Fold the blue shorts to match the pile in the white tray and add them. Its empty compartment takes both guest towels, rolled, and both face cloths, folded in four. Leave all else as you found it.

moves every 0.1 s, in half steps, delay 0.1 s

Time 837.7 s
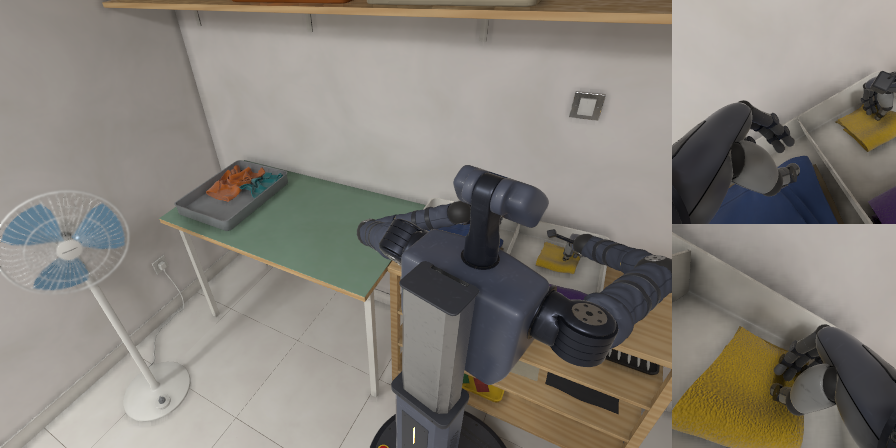C537 R681774539496597524555483581011t515534624i521560625m504559625r487560621l472562609e673697434 L612732537541590514444537426021t515471624i524435625m506435625r490459566l478461559e507729536

hold
R500496500501500501500t500498501
R499490501m499500500
R496484501
R493484504499500501500m500501500
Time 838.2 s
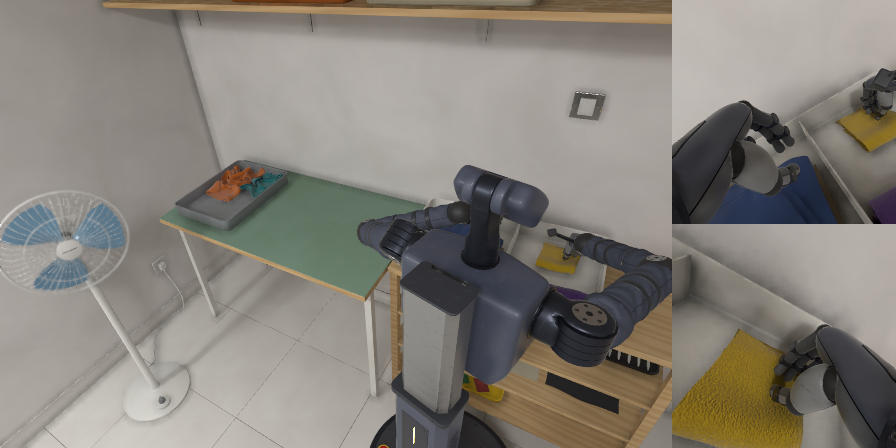C537 R681772539495597524555482581012t515532625i521560625m503559625r487560621l472562609e673696434 L612732537541590514444537426021t515471624i524435625m506435625r490459566l478461559e507729536

R491490506t500501500
R487498507
R483500508
R480500511
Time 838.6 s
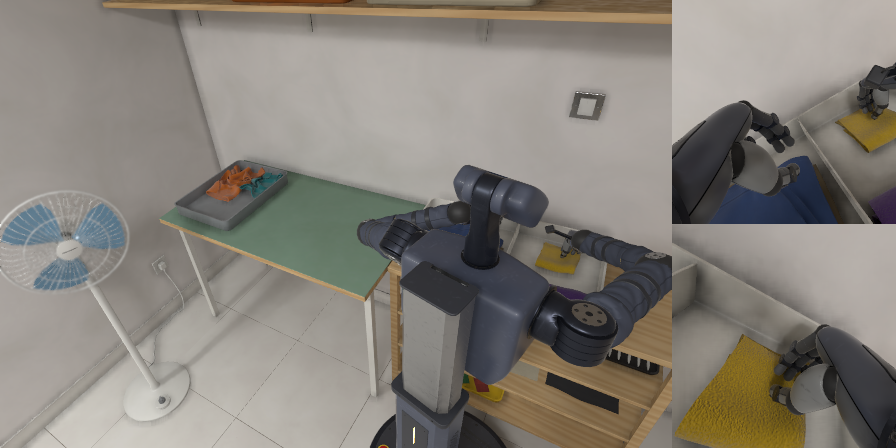C537 R678771540494597524556483581012t515533625i521560625m504560625r487560621l472562609e673695435 L612732537541590514444537426021t515471624i524435625m506435625r490459566l478461559e507729536

R476498513
R477498511
R483500508
R487502507
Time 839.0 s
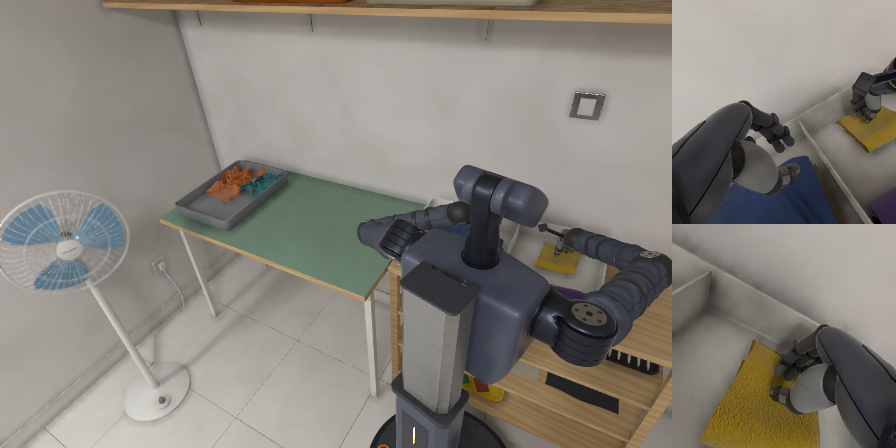C537 R674771543494597524556483581012t515533625i521560625m504560625r487560621l472562609e671696438 L612732537541590514444537426021t515471624i524435625m506435625r490459566l478461559e507729536

R490508507
R493514504
R496514501
R499512501e494500506
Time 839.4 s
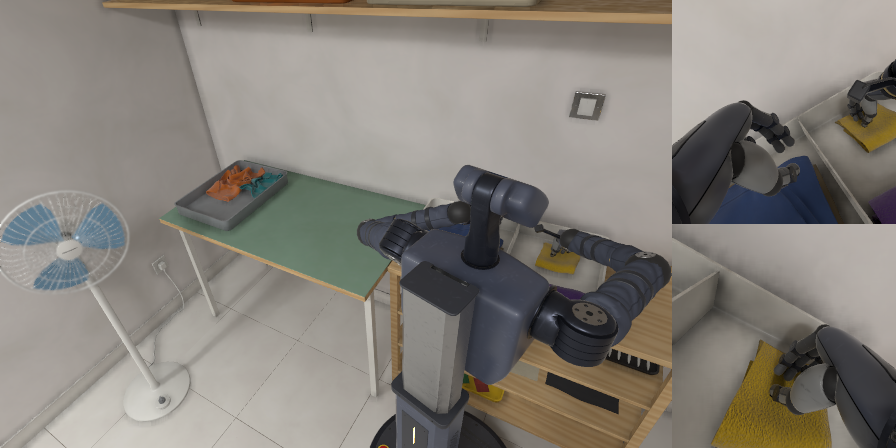C537 R672773544494597524556483581012t515533625i521560625m504560625r487560621l472562609e670698439 L612732537541590514444537426021t515471624i524435625m506435625r490459566l478461559e507729536

Rt500501499e496500507
hold
hold
R500502500
hold
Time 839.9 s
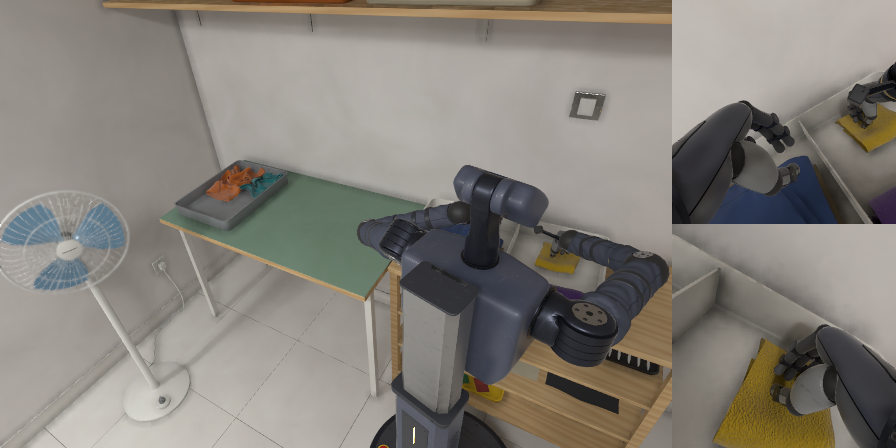C537 R672774544494597524556483581011t515534624i521560625m504560625r487560621l472562609e669698439 L612732537541590514444537426021t515471624i524435625m506435625r490459566l478461559e507729536

Rt500502500i500499500m500499500r500495500l500495500
Rt501506498i500497499m500498499
R506502497t501509498i500496499m500497499
R511502494t501507498l500498500
R514500492501498499500t500503500m500499500
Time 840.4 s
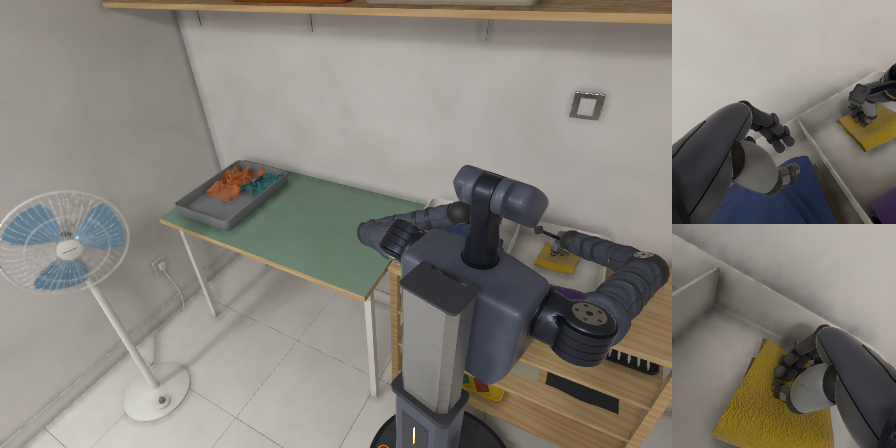C537 R673774544494597524555483582002t516540622i521557624m504558624r487555621l472557609e669698439 L612732537541590514444537426021t515471624i524435625m506435625r490459566l478461559e507729536

R514500492t499499500r500499500l500499500
R516500493t499497501i500501500r500498500l500499500
R514500494500498500500l500499500
R514500494t499497501
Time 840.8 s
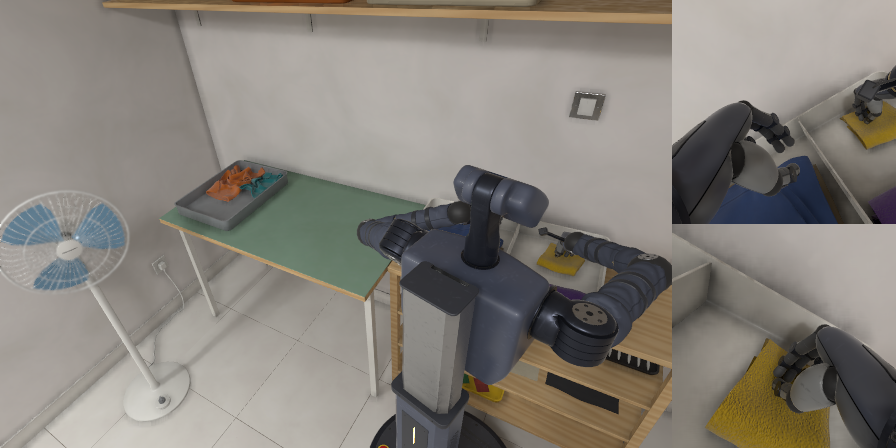C537 R676774542495597524554482582002t516540623i521556624m504557624r487553621l472556609e671698437 L612732537541590514444537426021t515471624i524435625m506435625r490459566l478461559e507729536

R513500493t500497501i500501501
R514502492m500501501
R514502492500498500500t500497501
R516502493l500499500
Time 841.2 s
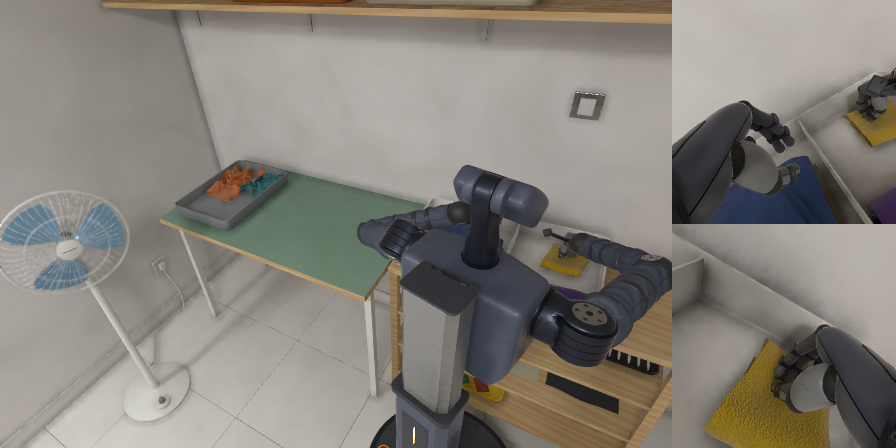C537 R679774541495597524554482582004t516539623i521557625m504557625r487553621l472556609e672698436 L612732537541590514444537426021t515471624i524435625m506435625r490459566l478461559e507729536

R514500494500498500500
R513500493r500499500
R513500493500498500500
R516500493
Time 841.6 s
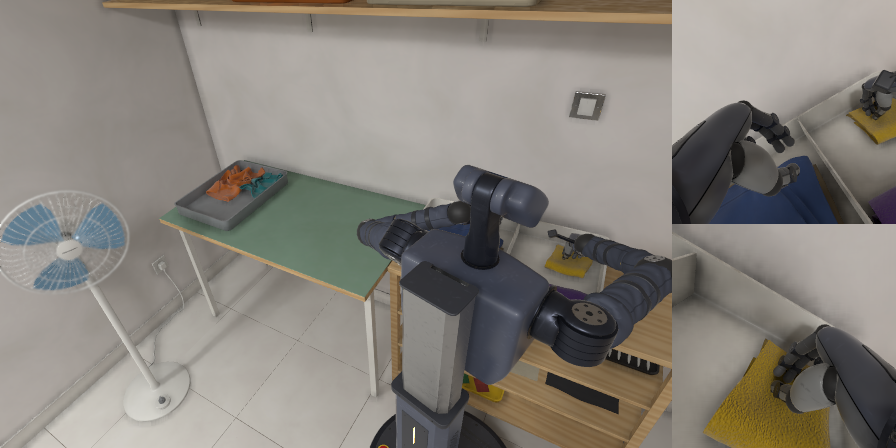C537 R681774539494597524553482583004t516538624i521557625m504557625r487553621l472555609e673697435 L612732537541590514444537426021t515471624i524435625m506435625r490459566l478461559e507729536

R516500493
R514500494500498500500e503494497
R511500494e503494497
R507500496e501494499
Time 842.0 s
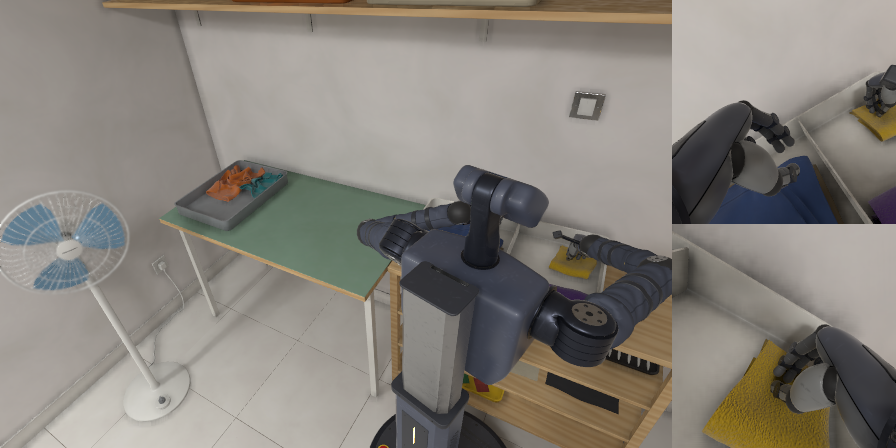C537 R685774538494597524552482584005t516538624i521557625m504557625r487552621l472555609e674697434 L612732537541590514444537426021t515471624i524435625m506435625r490459566l478461559e507729536

hold
R500502500
hold
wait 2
R499484501501500499500t499497501i500502501m500502501r500502501l500502501
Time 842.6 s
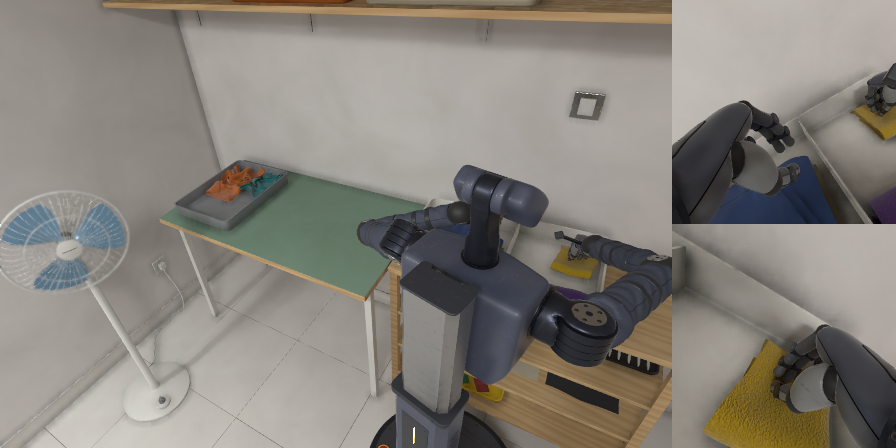C537 R685774537494597524551482584005t516538624i521557625m504557625r487552621l472555609e674696433 L612732537541590514444537426021t515471624i524435625m506435625r490459566l478461559e507729536

R497466500t499490501i501509501m500509501r500510501l499509501
R497448500504500501500t499483500i500516500m500514500r500518501l499518501
R497438497504500501500t500483500i500516500m500516500r500521500l500516500
R496438496504502501500l501511500e513462482
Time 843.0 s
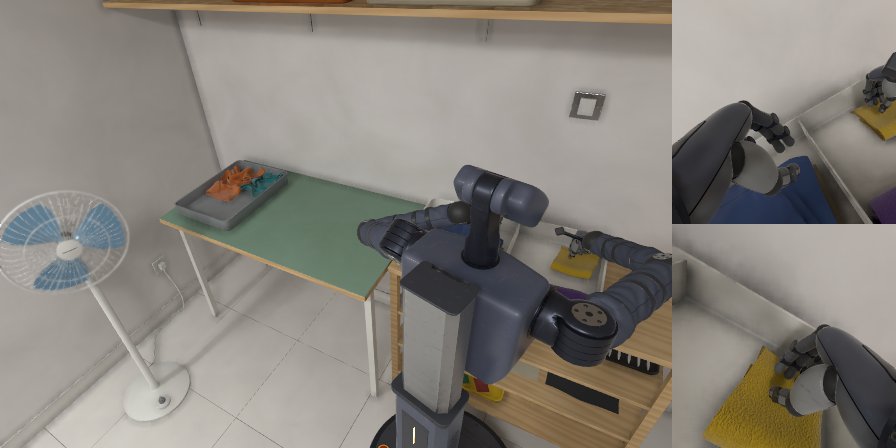C537 R685768538494597526551481584022t515529625i521566626m504565626r487562622l471564610e675693431 L612732537541590514444537426021t515471624i524435625m506435625r490459566l478461559e507729536

R496440493506502503500m500506500r500508499l501508499e514462480
R494444486507500504500e516466473 L500500500
R496448476507502507500
R494450463507502507500
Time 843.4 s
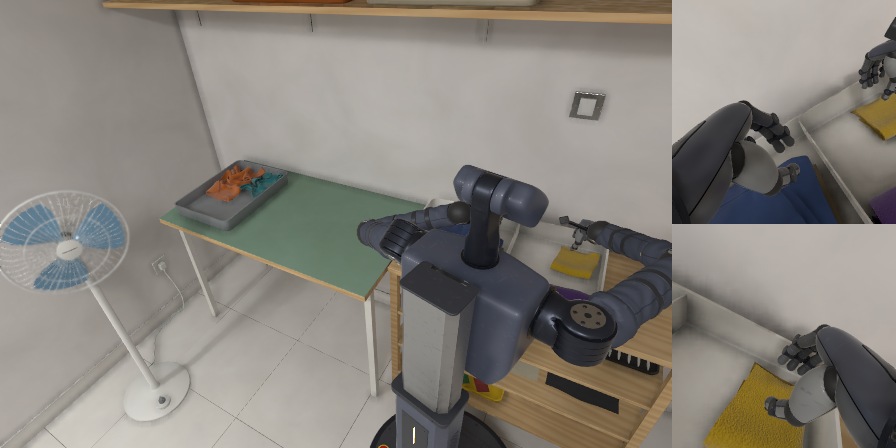C537 R684753535492595530553478582044t515517624i521576626m504576625r487577622l472578609e680684424 L612732537541590514444537426021t515471624i524435625m506435625r490459566l478461559e507729536

R493452453507502507500
R492454446507502507500
R492458441507502507500
R492464438507500510500
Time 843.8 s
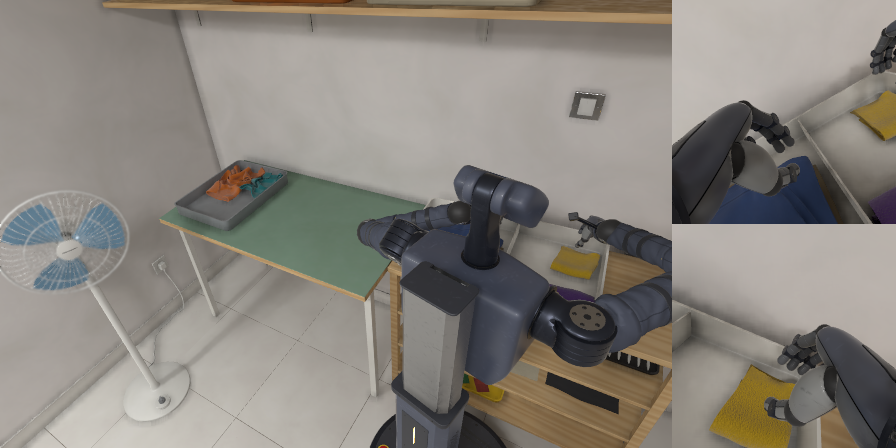C537 R682743525488593536556476580044t515517624i521576626m504576625r487577622l472578609e685681410 L612732537541590514444537426021t515471624i524435625m506435625r490459566l478461559e507729536

R495470438507500510500
R495476441506504509500e512496432
R495482443504506507500e507496439
R496484445506506509500e504500439
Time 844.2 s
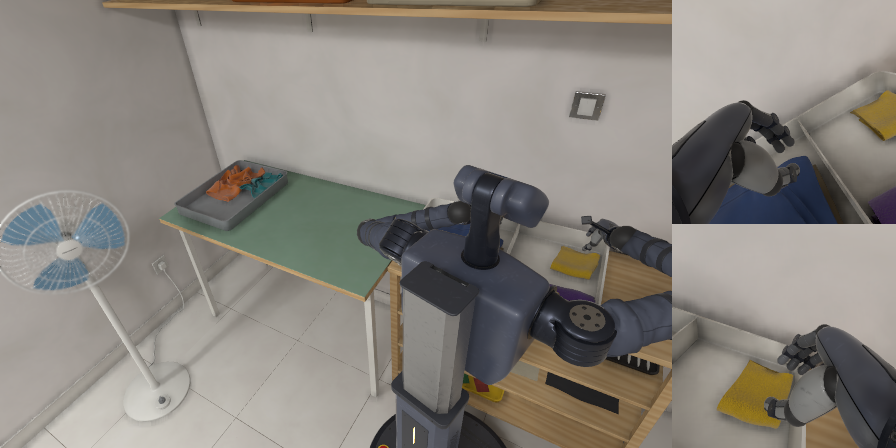C537 R681737514484590541558476578044t515517624i521576626m504576625r487577622l472578609e687680398 L612732537541590514444537426021t515471624i524435625m506435625r490459566l478461559e507729535

R499484442506506509500
R499484439506508509500
R500486438506508509500
R499490436504508510500
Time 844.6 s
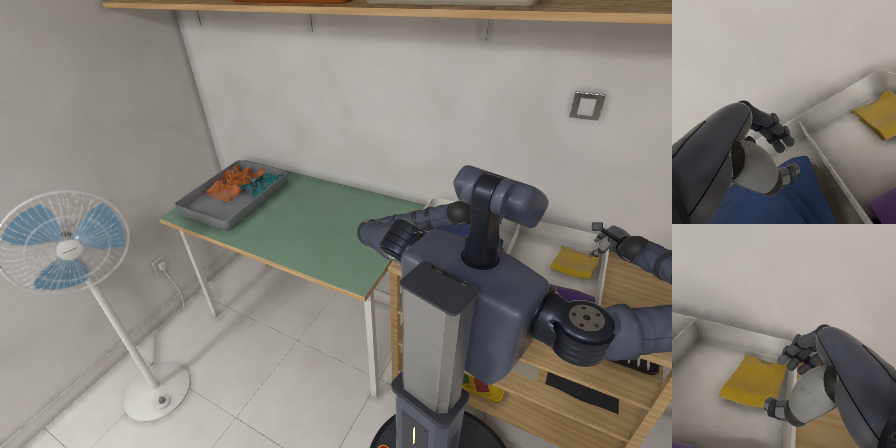C537 R680733501481587546564475573044t515517624i521576626m504576625r487577622l472578609e688681383 L612732537541590514444537426021t515471624i524435625m506435625r490459566l478461559e507729536

R502490436504506507500
R503490435504506507500
R503492432506508509500
R502494431506508509500
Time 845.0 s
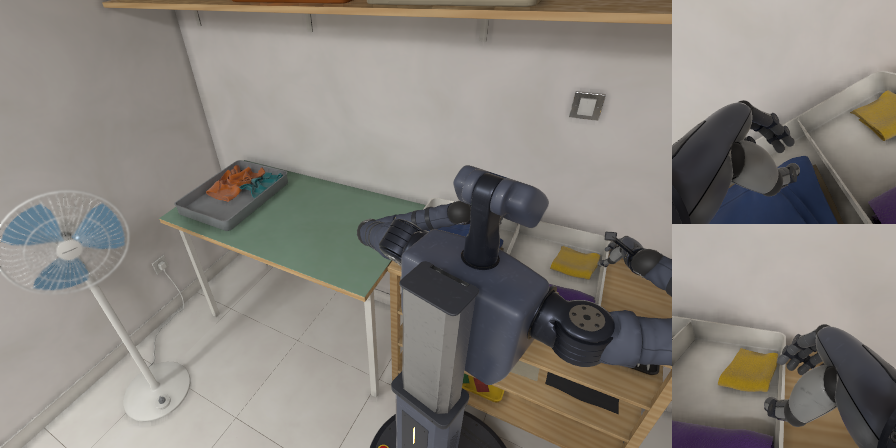C537 R680730485479584551570477568044t515517624i521576626m504576625r487577622l472578609e684684363 L612732537541590514444537426021t515471624i524435625m506435625r490459566l478461559e507729536

R503496432504506507500e472502429
R503498446504506507500e476500442
R503500463503504506500
R501502482
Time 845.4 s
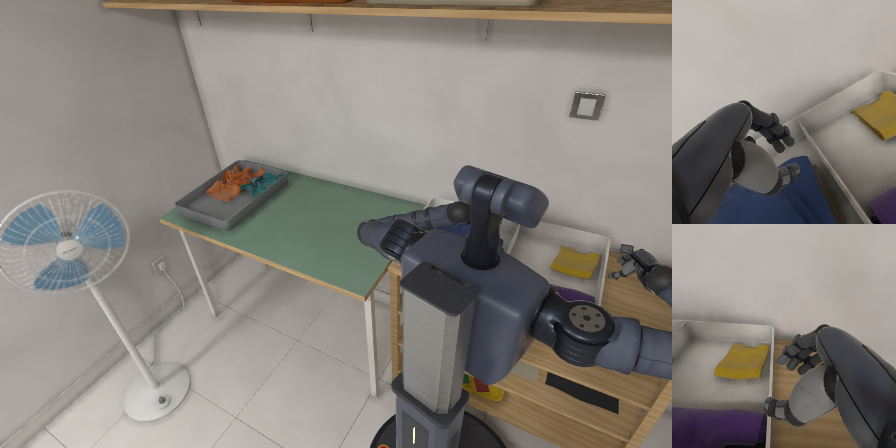C537 R680729474477581555574478563044t515517624i521576626m504576625r487577622l472578609e680684352 L612732537541590514444537426021t515471624i524435625m506435625r490459566l478461559e507729536

hold
hold
hold
hold
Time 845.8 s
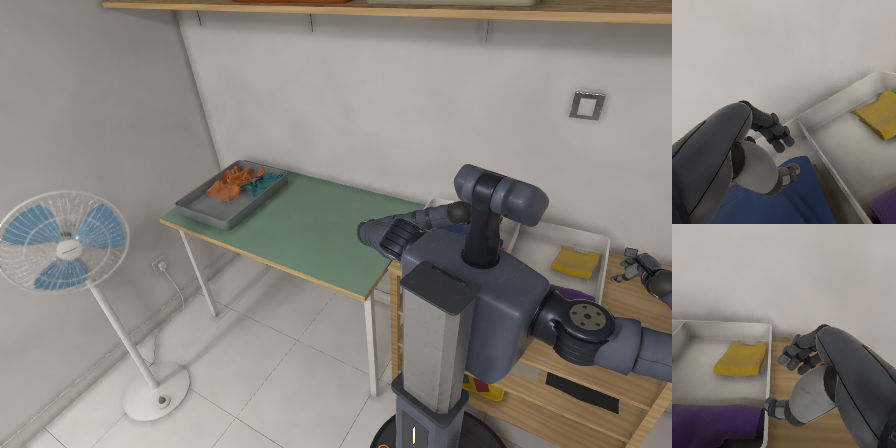C537 R681730471477580555575479563044t515517624i521576626m504576625r487577622l472578609e679684350 L612732537541590514444537426021t515471624i524435625m506435625r490459566l478461559e507729535

B500500495
B500500487
B500500477
R501500496 L501500499 B500500468
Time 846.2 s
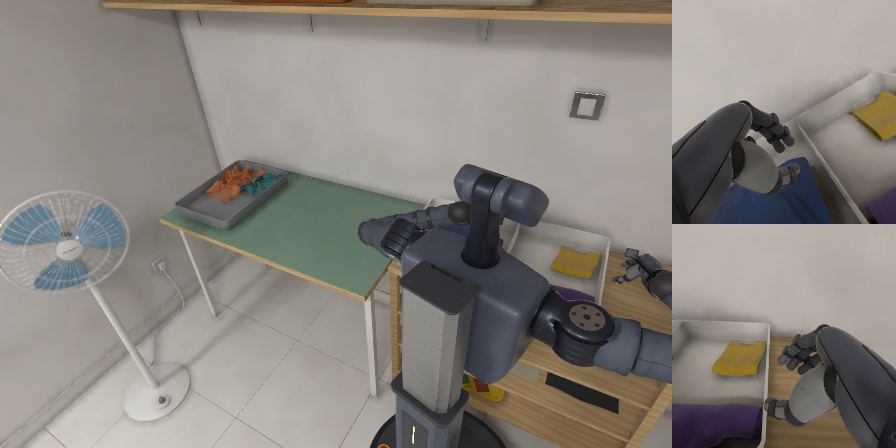C537 R682730468478580555576479561044t515517624i521576626m504576625r487577622l472578609e676684345 L615732536541590513442537427021t515471624i524435625m506435625r490459566l478461559e511729537

B500500459
L503500497 B500500451
B500500444
B500500437
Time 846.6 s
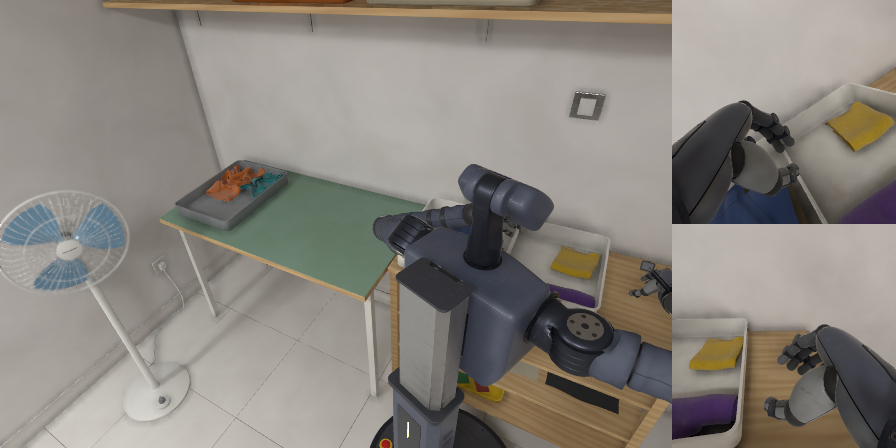C537 R687730454484580557582479552044t515517624i521576626m504576625r487577622l472578609e669684333 L628732528542590508435537434021t515471624i524435625m506435625r490459566l478461559e523729540

R501500498 B500500431
R499500497500502500500 B500500427
B500500424
B500500421
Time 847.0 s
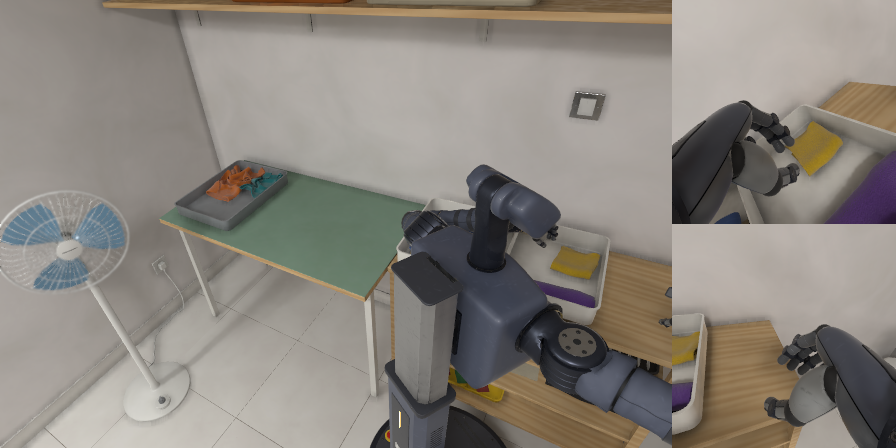C537 R692730426496580559592479534044t515517624i521576626m504576625r487577622l472578609e649684312 L649732511543590500423537449021t515471624i524435625m506435625r490459566l478461559e549729544

B500500418
B500500418
L501498498 B500500419
B500500421
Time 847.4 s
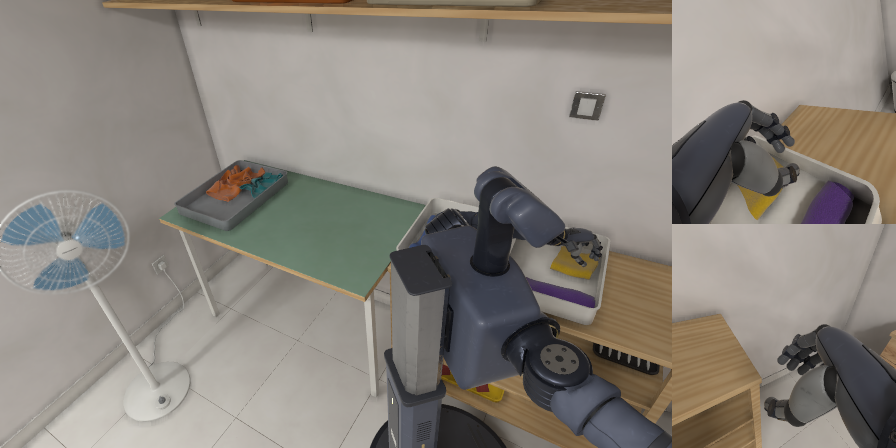C537 R689730388513580558597479508044t515517624i521576626m504576625r487577622l472578609e614684288 L671732481541590488412537471021t515471624i524435625m506435625r490459566l478461559e588729539

B500500423
B500500428
B500500433
L498500502 B500500439
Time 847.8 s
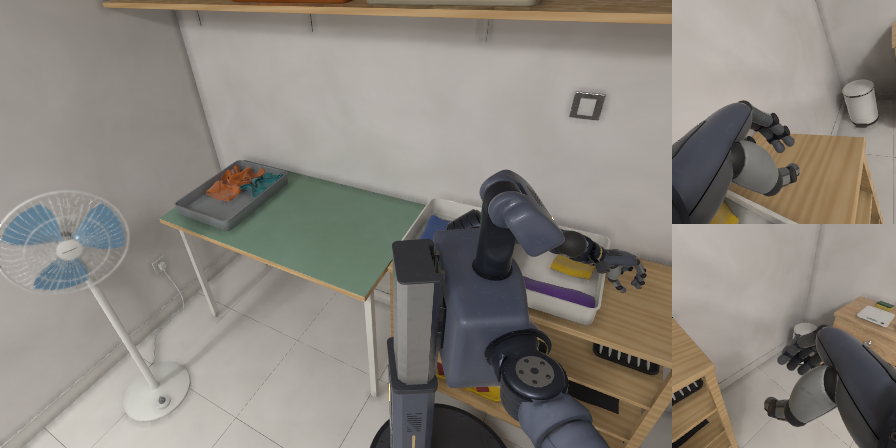C537 R681730361524580554597479488044t515517624i521576626m504576625r487577622l472578609e591684279 L682732456538590480408537490021t515471624i524435625m506435625r490459566l478461559e609729531

B500500445
L500500502 B500500453
R502500502 L500500502 B500500461
B500500470
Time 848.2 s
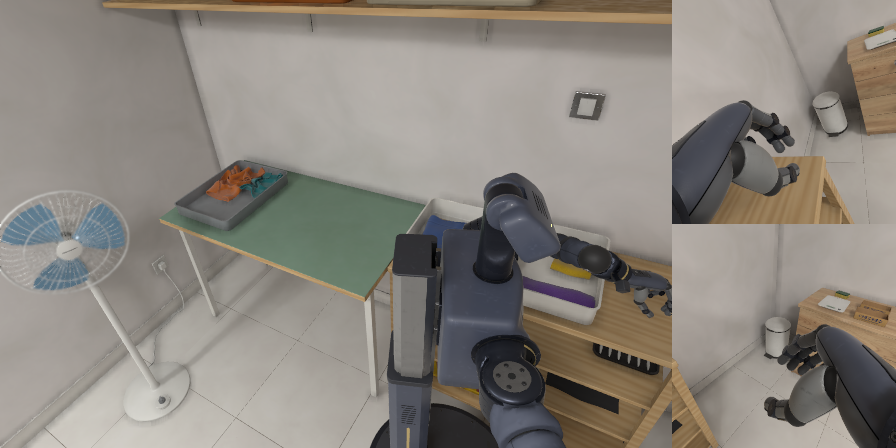C537 R670730340533580550594479472044t515517624i521576626m504576625r487577622l472578609e568684275 L687732434534590474407537505021t515471624i524435625m506435625r490459566l478461559e627729521

B500500479
R500498502 L500500502 B500500489
R501498504500498500500 L499500504 B499500496
B495500500
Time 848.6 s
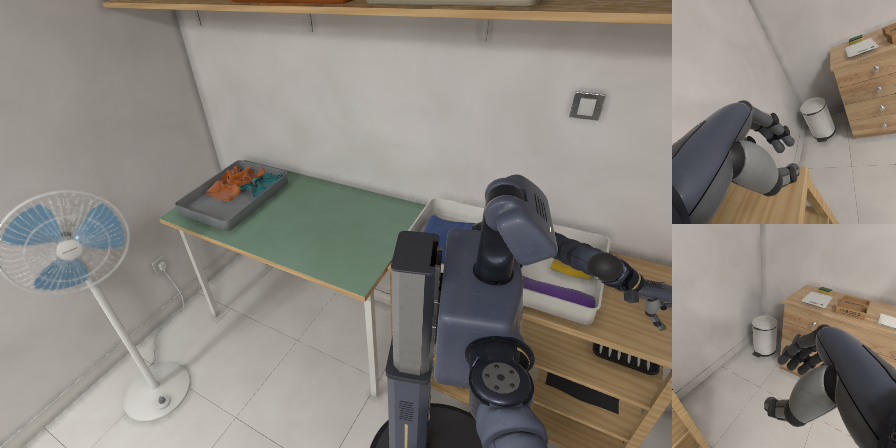C537 R665730332536580547591479466044t515517624i521576626m504576625r487577622l472578609e558684274 L688732425533590472408537512021t515471624i524435625m506435625r490459566l478461559e634729516

B490500500
B484500499
B478500497
B472500496
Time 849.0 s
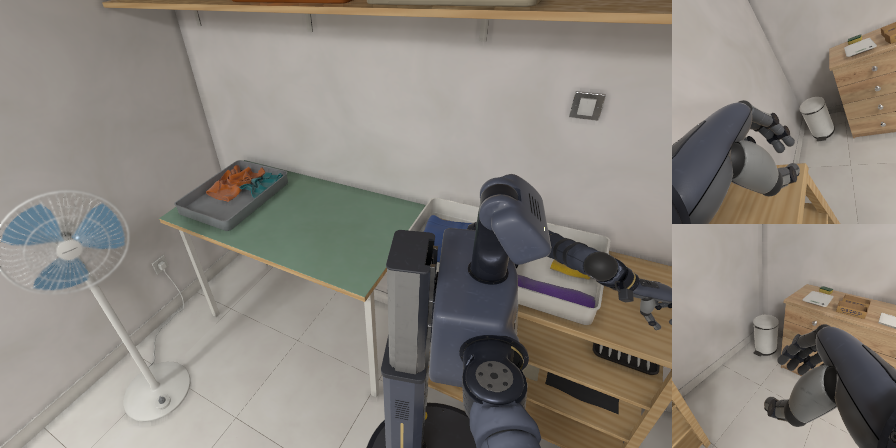C537 R661730334536580548592479466044t515517624i521576626m504576625r487577622l472578609e555684275 L684732426532590471408537512021t515471624i524435625m506435625r490459566l478461559e630729517

B468500496
B463500495
B458500494
B453500494
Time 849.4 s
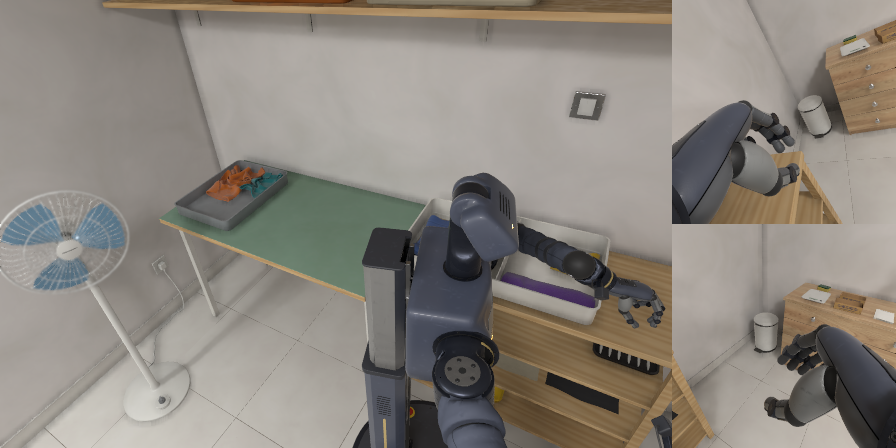C537 R645730337537580547591479465044t515517624i521576626m504576625r487577622l472578609e535684280 L669732429532590471408537513021t515471624i524435625m506435625r490459566l478461559e614729521

B448500494
L498498501 B444500493
B441500493
B438500492
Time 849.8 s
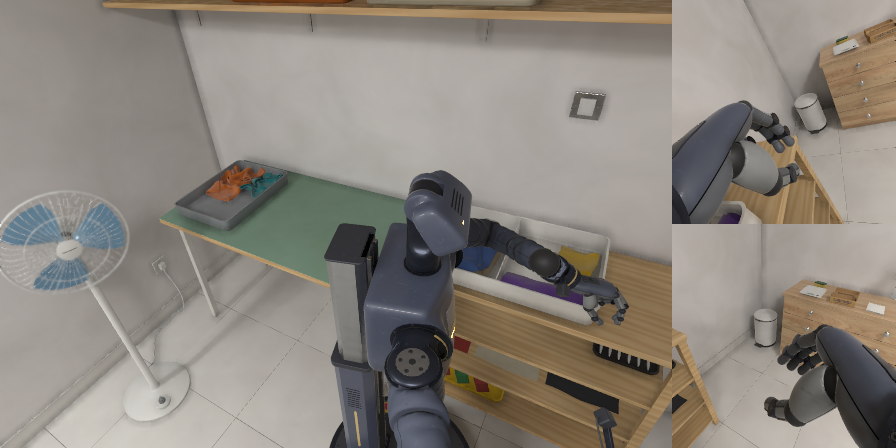C537 R624730341537580546591479464044t515517624i521576626m504576625r487577622l472578609e516684285 L650732432532590471408537515021t515471624i524435625m506435625r490459566l478461559e599729525

B435500492
B432501491
B430501491
B428501493
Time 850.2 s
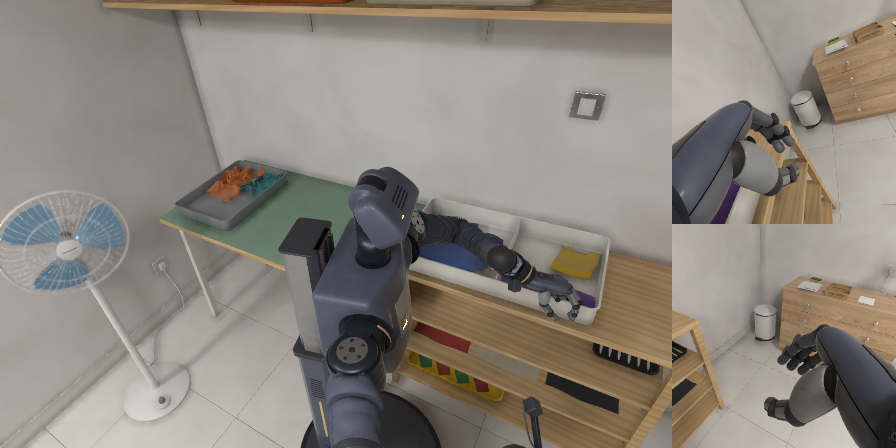C537 R596730347538580546590479461044t515517624i521576626m504576625r487577622l472578609e486684294 L624732438531590470409537517021t515471624i524435625m506435625r490459566l478461559e575729531

B427500494
B426500492
B425501491
B425501490
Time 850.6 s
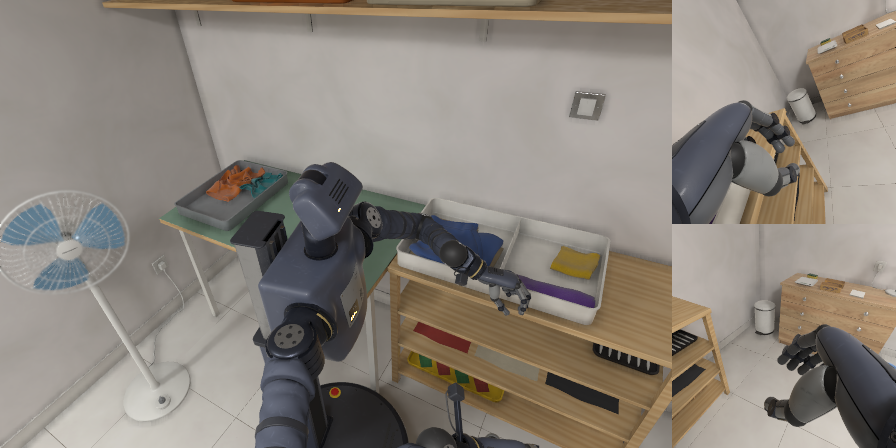C537 R564730355540580545589479459044t515517624i521576626m504576625r487577622l472578609e453684304 L594732445530590469409537519021t515471624i524435625m506435625r490459566l478461559e547729540

B426501492
R500500500 B427500493
B429500493
B431501492
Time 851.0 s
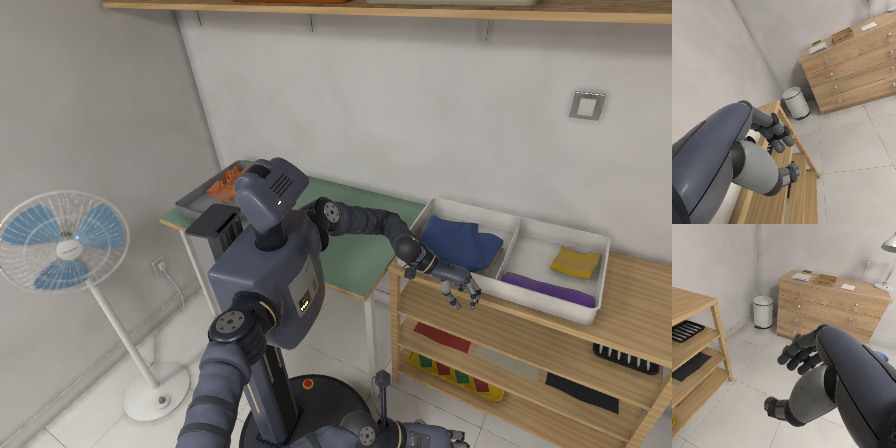C537 R527730365541580544588479457044t515517624i521576626m504576625r487577622l472578609e411684319 L559732454529590468410537521021t515471624i524435625m506435625r490459566l478461559e512729551

B433501491
B435500493
B438500494
B441500493
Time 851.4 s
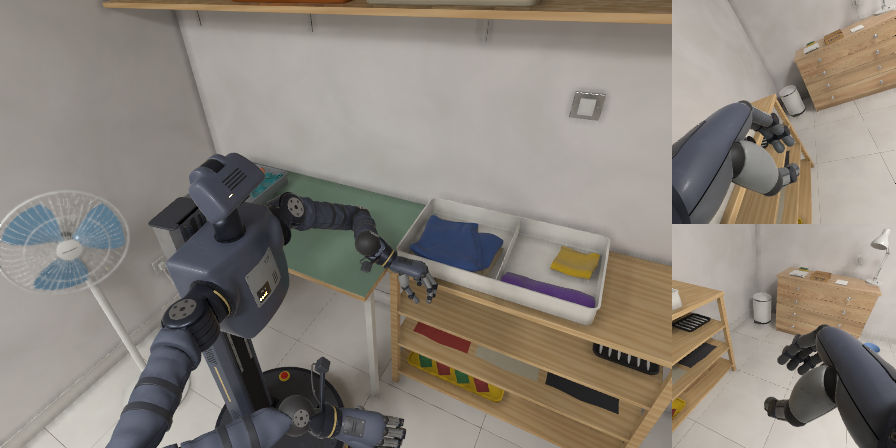C537 R501730372542580543587479455044t515517624i521576626m504576625r487577622l472578609e389684327 L536732461529590468410537523021t515471624i524435625m506435625r490459566l478461559e494729557

B445500493
B450500494
B454500494
B458500495
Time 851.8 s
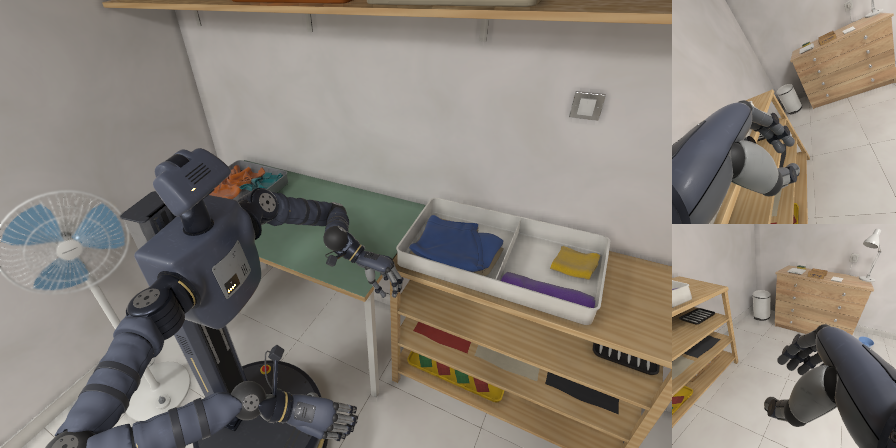C537 R475729380543580542586479453044t515517624i521576626m504576625r487577622l472578609e359684339 L511732469528590467411537525021t515471624i524435625m506435625r490459566l478461559e469729567

B463500495
B469500496
B474500497
B480500497
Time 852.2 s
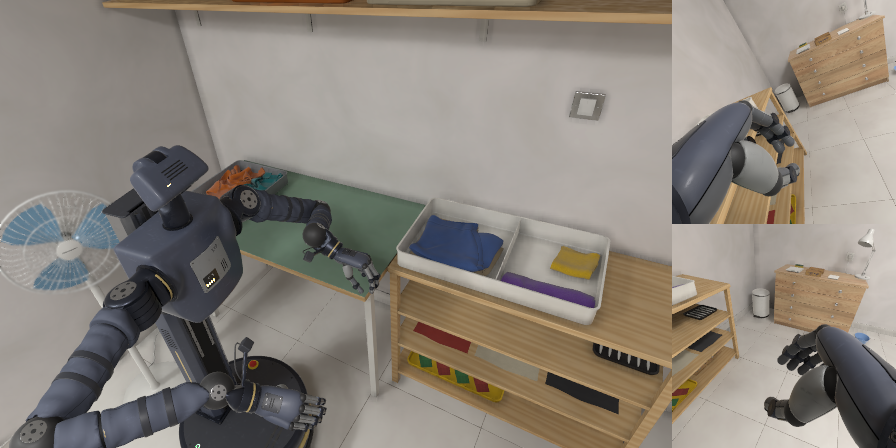C537 R461729385543580541585479452044t515517624i521576626m504576625r487577622l472578609e347684344 L498732473528590467411537526021t515471624i524435625m506435625r490459566l478461559e460729570

B485500498
B491500499
B496500501
B500500506
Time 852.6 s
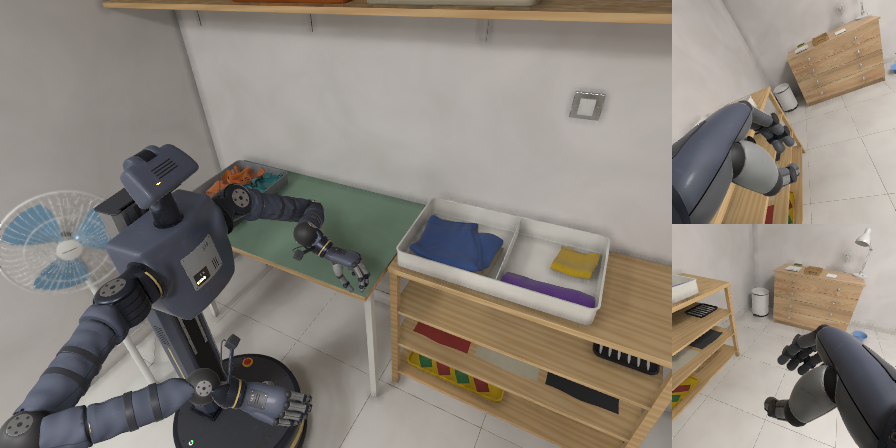C537 R454729387544580541585479452044t515517624i521576626m504576625r487577622l472578609e339684347 L492732475527590466411537527021t515471624i524435625m506435625r490459566l478461559e454729573

B501500515
B501500525
R502500504 B502500534
B502500543
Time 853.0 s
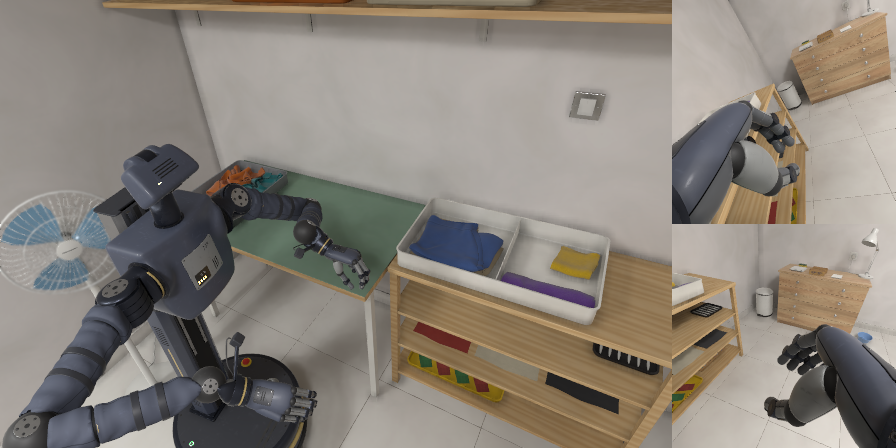C537 R459730392541580543587479456044t515517624i521576626m504576625r487577622l472578609e349684346 L493732481529590468410537522021t515471624i524435625m506435625r490459566l478461559e449729578

L501500502 B503500551
B503500558
L501500502 B504500564
R500498502 B504501570
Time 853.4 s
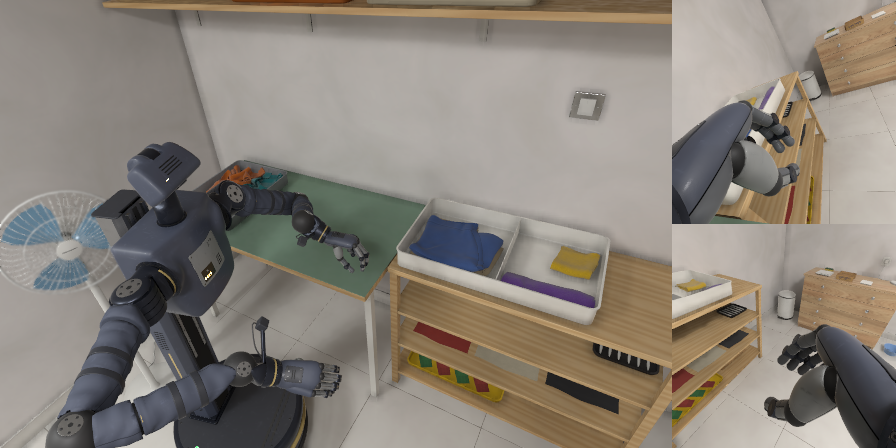C537 R472730406535580548592479468044t515517624i521576626m504576625r487577622l472578609e367684345 L493732499533590472408537510021t515471624i524435625m506435625r490459566l478461559e438729589

B504501574
R500500502 L500500502 B504501577
L498500502 B504501580
B504501581
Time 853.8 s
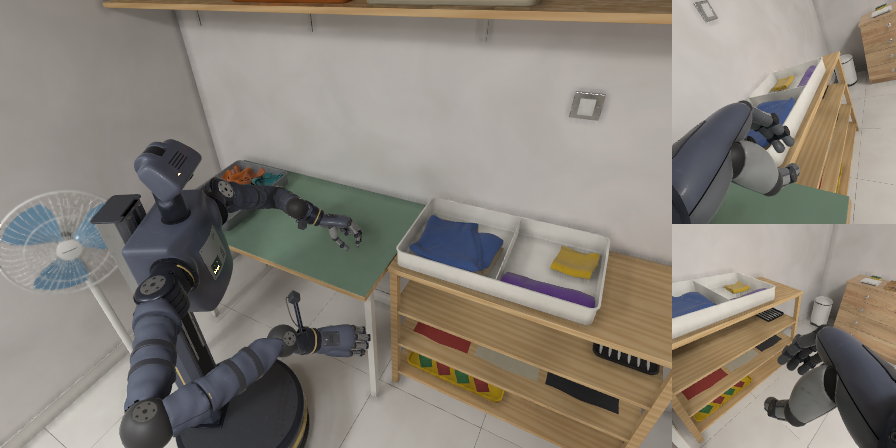C537 R489730433524580555597479489044t515517624i521576626m504576625r487577622l472578609e400684350 L489732528538590480408537490021t515471624i524435625m506435625r490459566l478461559e415729603

B504501581
B504501579
B504501577
B504501573
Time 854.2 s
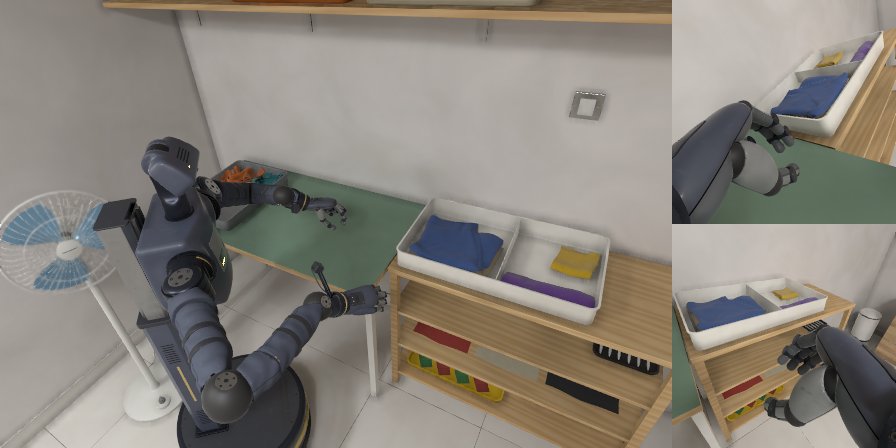C537 R500730466510580559597479513044t515517624i521576626m504576625r487577622l472578609e433684364 L477732558542590490413537467021t515471624i524435625m506435625r490459566l478461559e387729613

B504501569
B503501563
B503501556
B502501548
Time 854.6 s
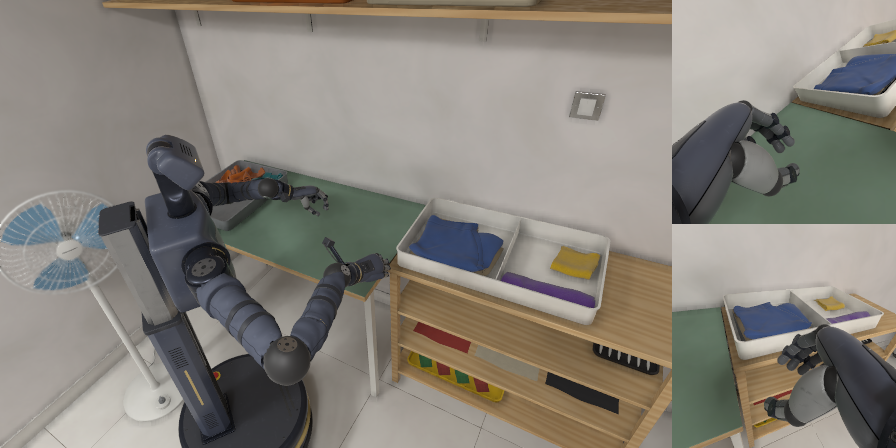C537 R503730499496580559591479535044t515517624i521576626m504576625r487577622l472578609e464684386 L459732583543590500423537448021t515471624i524435625m506435625r490459566l478461559e356729616

L501500498 B502501539
B501501531
R500500496 B501500522
L501498498 B501500512
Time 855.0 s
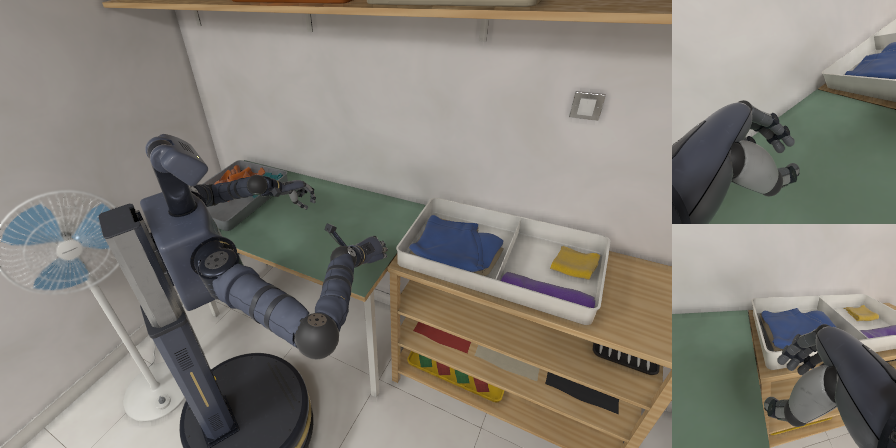C537 R501730513490580559587479544044t515517624i521576626m504576625r487577622l472578609e472684395 L449732593543590504429537441021t515471624i524435625m506435625r490459566l478461559e346729615

L502498497 B503500506
B513501511
B528501522
L504504508 B542501530
